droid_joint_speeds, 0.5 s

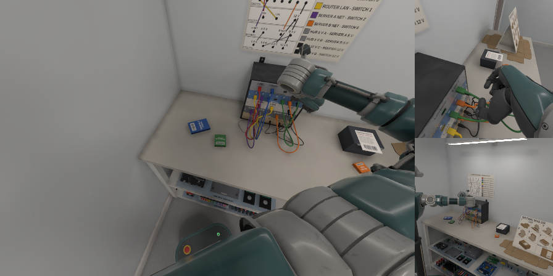R joints -30 88 28 114 44 -108 156, 399 -553 236, 40 -32 -86, -62 -79 0, 12, tips 17 28 107, 18 66 108, 7 43 74, -10 40 66, -21 39 59. Torso joints 721. Base. Camera 118 -33 632, 53 -21 -82, -37 -93 0

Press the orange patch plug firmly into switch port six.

[0.00, 0.00, 0.00, 0.00, 0.00, 0.00, 0.00, 0.51, 0.002, -0.053, 0.036, -0.007, 0.062, 0.036, 0.000, 0.000, 0.000, 0.000, 0.000, 0.000, 0.000, 0.000, 0.000, 0.000, 0.000, 0.000, 0.000]
